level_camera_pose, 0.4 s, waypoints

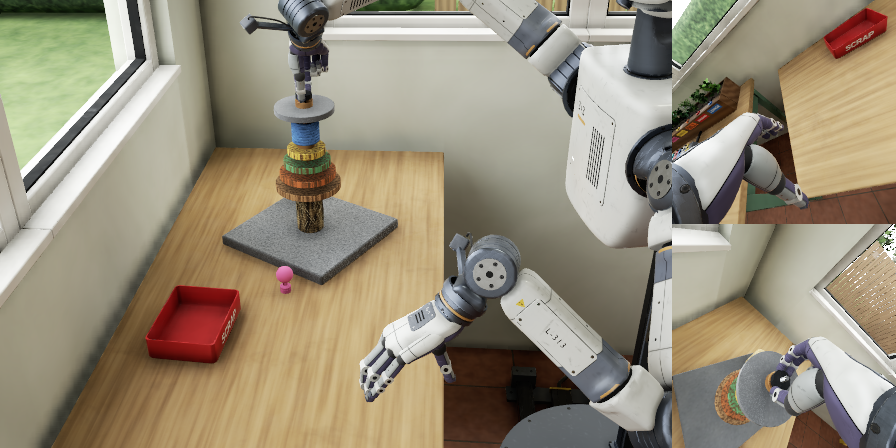R -87 617 1552, 1 100 0, -1 0 100, 23, tips 18 28 123, 23 66 124, 5 66 124, -10 40 61, -21 40 55. L 80 797 895, 0 100 0, 100 0 10, 96, tips 15 12 123, 21 -106 124, 4 -106 125, -13 -107 122, -28 -104 102. Base. Camera 958, -2 51 86, 100 3 0
R478654638501600500499500600023t500500500i500500500m500500500r500500500l500500500 L520699474500600500600500510096t500500500i500500500m500500500r500500500l500500500 B500500500

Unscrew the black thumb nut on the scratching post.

R479654638500600500422500563009t499524491i499489497m500490496r500501497l500501497
